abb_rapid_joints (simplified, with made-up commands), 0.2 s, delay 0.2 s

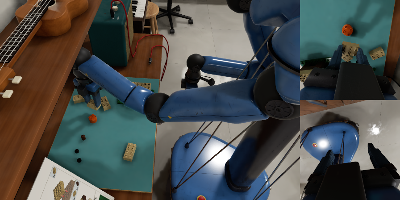R joints 0 -41 138 0 -98 0, 191 -216 649, 0 0 -100, 0 -100 0, 94. L joints -26 44 65 0 -111 94, 605 -44 780, -3 1 -100, 93 -37 -3, 40. Torso joints 503. Base. Camera 331 558 1510, 4 -65 -76, -100 -8 1
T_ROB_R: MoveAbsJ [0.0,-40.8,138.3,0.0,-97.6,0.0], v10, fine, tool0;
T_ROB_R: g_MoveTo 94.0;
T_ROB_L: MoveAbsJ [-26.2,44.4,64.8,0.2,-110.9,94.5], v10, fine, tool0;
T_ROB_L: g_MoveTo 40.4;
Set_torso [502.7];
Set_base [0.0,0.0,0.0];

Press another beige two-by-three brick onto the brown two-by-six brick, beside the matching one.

T_ROB_R: MoveAbsJ [0.1,-40.7,137.5,0.0,-96.8,-0.1], v150, fine, tool0;
T_ROB_L: MoveAbsJ [-26.3,43.2,60.9,0.2,-105.8,94.4], v80, fine, tool0;
T_ROB_L: g_MoveTo 29.3;
Set_torso [536.2];
Set_base [-0.1,-0.1,0.0];
